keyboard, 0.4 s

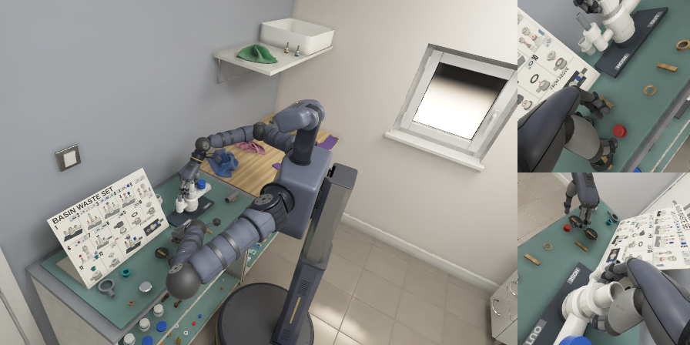R -185 976 1189, 0 100 1, -49 1 -87, 46, tips 14 16 124, 24 77 126, 6 76 125, -10 40 59, -21 39 54. L -156 1057 921, 0 100 0, 61 0 -79, 39, tips 15 -20 124, 24 -74 125, 6 -74 126, -10 -40 66, -21 -39 59. Base. Camera 1131, 8 57 82, 99 -14 0

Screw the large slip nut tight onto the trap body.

R> d1 e33 x15 thumb 1 0 0 ring 0 1 -2 little 0 1 -2
